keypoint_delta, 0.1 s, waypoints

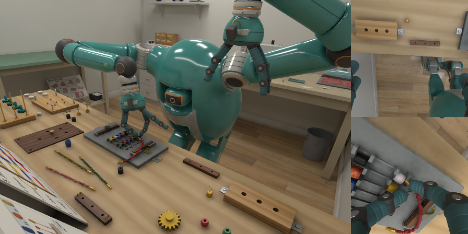R -118 389 695, 18 96 -20, 98 -18 1, 50, tips 0 -11 142, 12 7 146, -12 104 128. L 153 140 526, 0 100 0, -80 0 60, 126, tips 0 75 145, 12 -74 147, -12 -74 147. Base. Camera 434, 2 42 91, 100 -4 0

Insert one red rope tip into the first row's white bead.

R505496496500500510490502497t500504503i500500500m500499500 L501500499 B500500500
